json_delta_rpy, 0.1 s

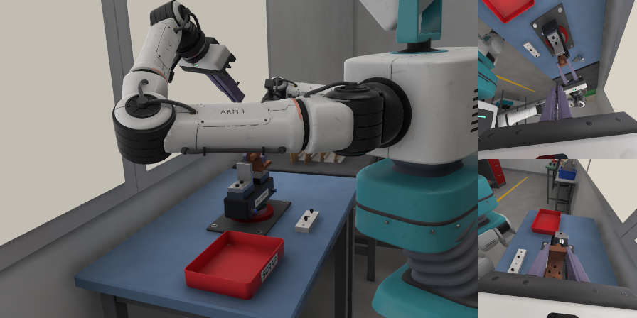R 508 21 1030, -35 73 -59, 91 42 -2, 40. L 443 132 1212, 14 -73 -67, 99 12 8, 4. Base. Camera -344 812 1355, 73 -63 -27, -66 -75 -6

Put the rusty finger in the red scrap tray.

{"right": {"position": {"x": -18.8, "y": -4.0, "z": 3.6}, "rotation": {"roll": -2.2, "pitch": -0.1, "yaw": -0.1}, "grip": 0.23}, "left": {"grip": 0.00}}
